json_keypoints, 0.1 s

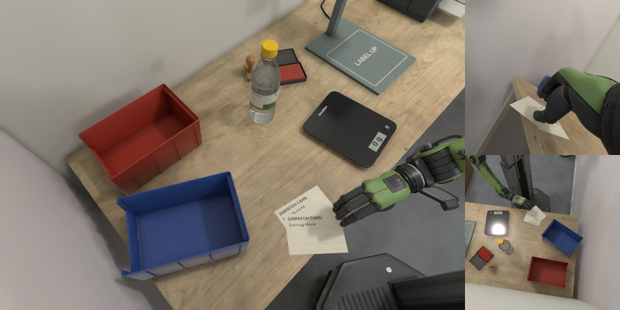R 310 -279 48, 64 18 -75, 74 12 66, 31, tips 15 24 124, 21 70 125, 4 70 126, -13 71 122. Camera 590 -147 671, -8 -48 -87, -98 19 -1
{"arm": {"points": [233.4, -300.4, 137.8, 290.7, -282.3, 30.8, 328.8, -276.4, 64.4], "thumb": [15.3, 23.6, 124.4], "index": [21.0, 69.8, 125.4], "middle": [4.0, 69.6, 125.6], "ring": [-12.5, 70.7, 121.9]}}

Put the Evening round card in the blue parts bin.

{"arm": {"points": [202.1, -286.6, 118.3, 274.2, -268.2, 20.7, 307.1, -262.9, 59.5], "thumb": [15.5, 23.2, 124.6]}}
